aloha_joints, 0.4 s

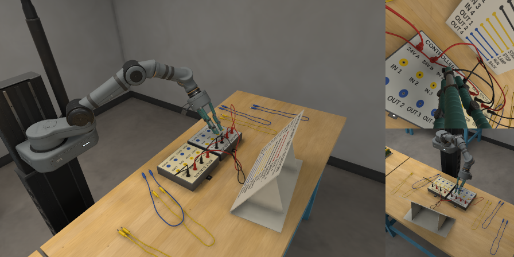R joints -55 -5 56 59 -57 60 -25, 575 545 110, 60 1 -80, 80 0 60, 24. Torso joints 764. Base. Camera 1137 -337 832, -52 64 -56, 80 60 -5
[-0.952, -0.082, 0.975, 1.032, -0.993, 1.055, -0.437, 0.19, 0.764, 0.000, 0.000, 0.000]

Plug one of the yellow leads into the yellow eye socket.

[-0.960, -0.057, 0.873, 0.859, -0.934, 1.436, -0.852, 0.19, 0.764, 0.000, 0.000, 0.000]
